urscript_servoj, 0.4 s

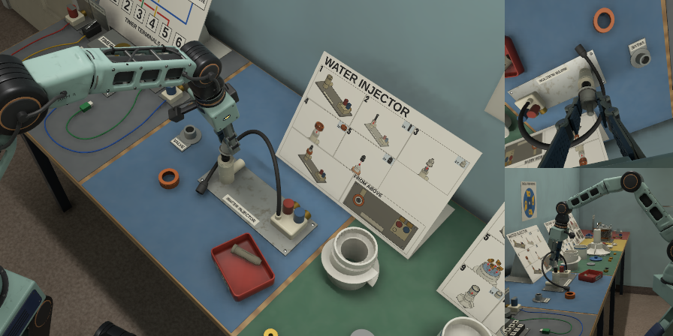R joints 36 34 5 83 -3 51 3, 551 -327 150, 18 -10 -98, 54 84 1, 29. Torso joints 279. Base. Camera -175 -672 1149, 55 21 -81, 37 -93 0
servoj([0.6258, 0.5976, 0.0904, 1.4463, -0.0566, 0.8928, 0.0492])
rq_move(201)
set_torso([0.279])
set_base([0.000, 0.000, 0.0000])

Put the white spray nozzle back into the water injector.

servoj([0.6268, 0.5848, 0.0896, 1.4826, -0.0558, 0.8672, 0.0492])
rq_move(254)
